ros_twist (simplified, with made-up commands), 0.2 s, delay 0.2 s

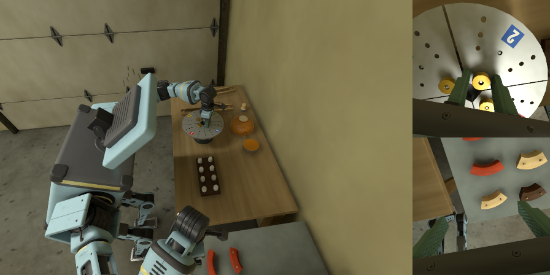R 420 -362 1025, 1 0 -100, 0 -100 0, 110. L 562 300 938, 0 0 -100, -41 -91 0, 33. Base. Camera 429 -549 1769, 10 66 -74, 99 -15 0

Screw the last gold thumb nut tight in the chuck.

right_twist: {linear: {x: 0.000, y: 0.000, z: 0.000}, angular: {x: 0.00, y: 0.00, z: 0.00}}
right_gripper: {position: 0.110}
left_twist: {linear: {x: -0.003, y: 0.000, z: -0.001}, angular: {x: 0.00, y: 0.00, z: 2.20}}
left_gripper: {position: 0.033}
cmd_vel: {linear: {x: 0.000, y: 0.000}, angular: {z: 0.00}}
